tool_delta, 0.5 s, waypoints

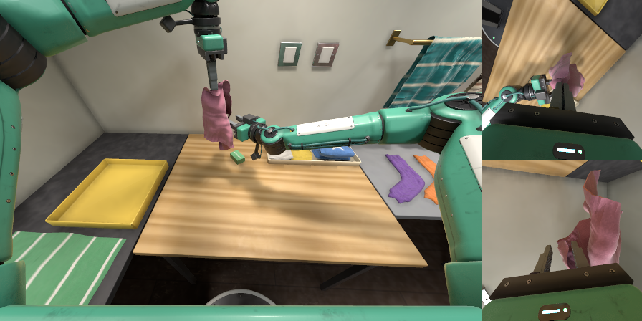R -29 313 559, -63 9 77, -78 -1 -63, 39. L -82 165 506, 0 100 0, -36 0 93, 2. Base. Head 0 43. Camera 1334, 0 69 73, 100 0 0

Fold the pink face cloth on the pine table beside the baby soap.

R500500513500500500500 L500500500500500500498 B500501500
